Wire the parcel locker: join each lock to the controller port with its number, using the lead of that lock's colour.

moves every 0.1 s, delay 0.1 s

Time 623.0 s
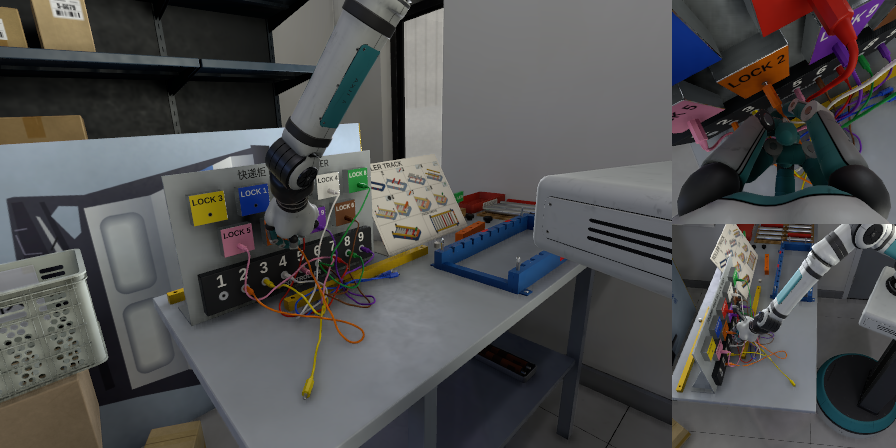C515 R468560430483574565565558451025t500517621i509498647m485479574r513485597l491498647e541439357

Rt500511481i484503491l515502491
Rt500511480i483502489l516501490
hold
hold
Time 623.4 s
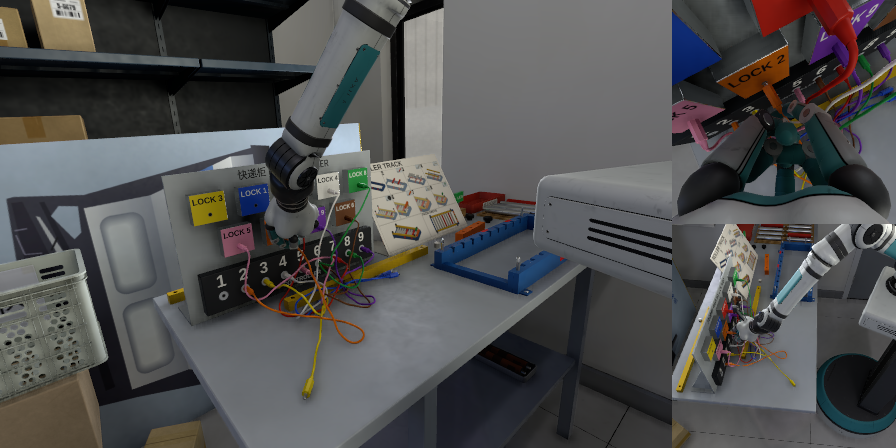C515 R468560430483574565565558451025t500517621i508498647m485479574r513485597l492499647e541439357

R499497501
R497494502
R496492504
R495492505
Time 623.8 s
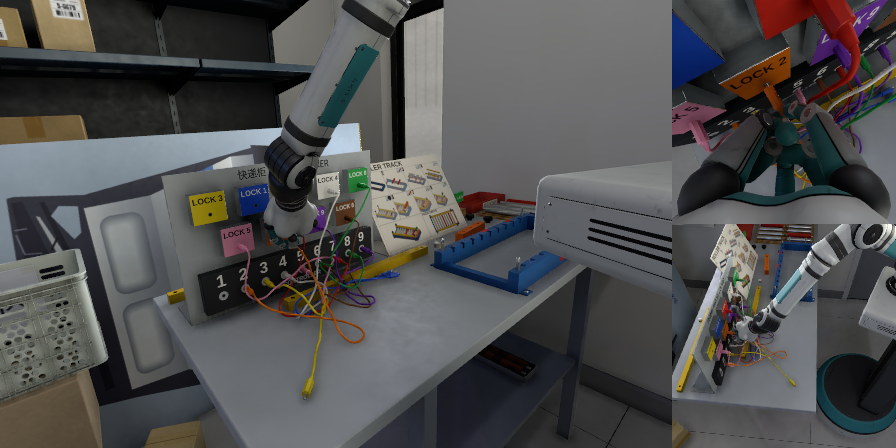C515 R467559430484574565566558451025t500517621i508500647m485479574r513485597l492500646e541439358

R494493507500500501500t500511480i496494499l504494499
R493495509i494489498l506488498
R493495510t500511483l506488498
R494496509i494488498l508488497
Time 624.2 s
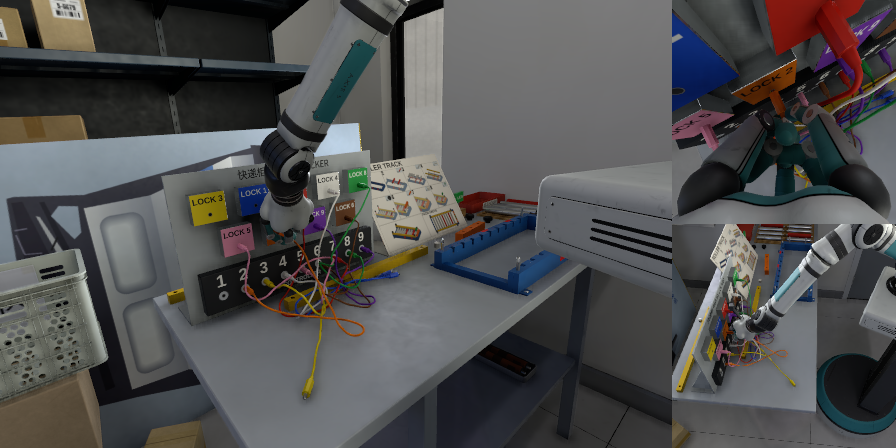C515 R465557432483574565565558451025t500517620i508503645m485479574r513485597l491503646e541440358

R492495511l509489497
R491495513t500511482i493488500l510489498
R490495515502499502500
R489495516
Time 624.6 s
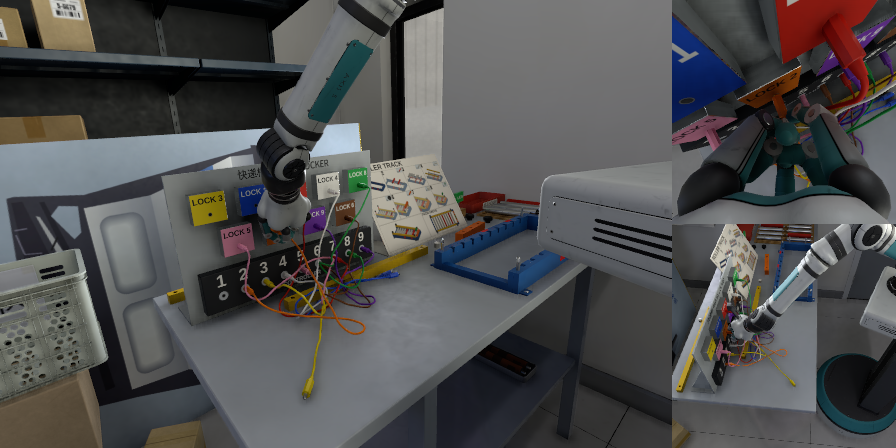C515 R464557432484575565566557450025t500517622i508506644m485479574r513485597l492506644e541441358

R490496515502499502500
Rt500511483i499486503l502487502
Ri501486504l501486503
Ri503485505l499486504
